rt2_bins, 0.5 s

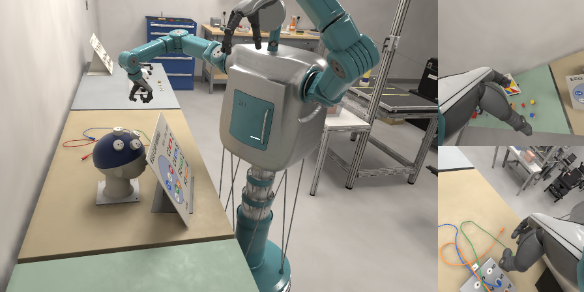R 274 -561 236, 22 -18 -96, -94 23 -26, 17, tips 17 25 107, 17 69 108, 6 44 74. L 428 194 646, 0 0 -100, -100 0 0, 96, tips 15 12 123, 21 -106 124, 4 -106 125. Base. Camera 1063 769 793, -64 -63 -45, -73 68 8

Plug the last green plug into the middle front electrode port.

0 107 130 112 101 119 189 210 128 128 128 128 128 128 128 128 128 128 128 128 128 128 128 0 128 128 128 128 128 128 128 128 128 128 128 128
